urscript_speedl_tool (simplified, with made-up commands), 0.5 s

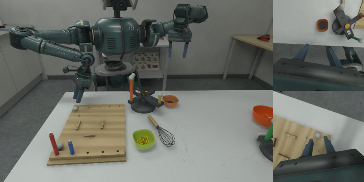R -301 440 723, -33 92 -24, -59 0 81, 36. L 216 244 849, 0 100 0, -99 0 13, 64. Base. Camera 1265, 1 48 88, 100 -1 0

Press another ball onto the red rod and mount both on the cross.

right: speedl(in_tool([0.019, 0.002, 0.033, 0.00, 0.00, 0.02]), a=5)
right: rq_move(172)
left: speedl(in_tool([0.000, 0.000, 0.000, 0.00, 0.00, 0.00]), a=5)
left: rq_move(108)
set_base([0.000, 0.000, 0.000])
